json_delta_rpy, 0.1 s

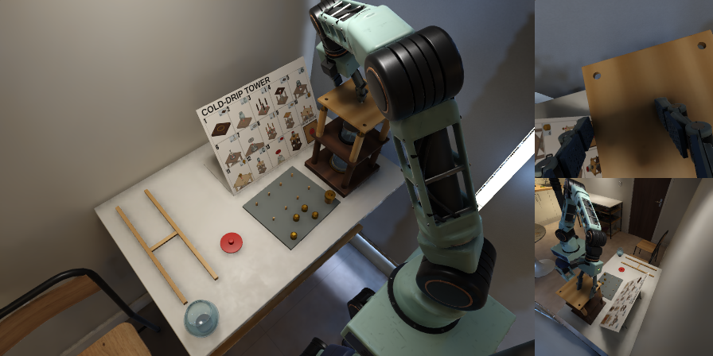R 500 -290 315, -2 -47 -88, -100 3 0, 77. Base. Camera 79 401 914, 45 -41 -80, -67 -75 1

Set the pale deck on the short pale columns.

{"arm": {"position": {"x": 0.2, "y": -0.3, "z": -1.4}, "grip": 0.48}}
